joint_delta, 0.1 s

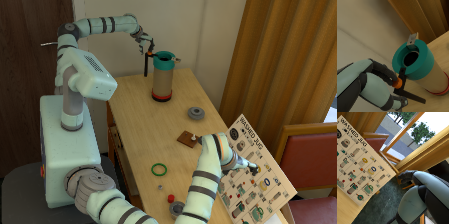R joints 79 84 -36 113 116 -108 83, 493 -288 396, 0 1 -100, 100 0 0, 81, tips 13 -26 94, 18 105 94, 3 106 95. L joints 33 110 -34 81 118 -56 28, 472 625 283, 0 0 -100, -94 -35 0, 36, tips 13 -15 105, 18 -63 105, 3 -64 106. Torso joints 227. Base. Camera 17 -883 1290, 28 69 -67, 95 -31 7

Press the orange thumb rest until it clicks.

R502497498498499498501500t500500500i500500500m500501501 L499487499494490503499501t500500500i500499500m500500500 B500500500
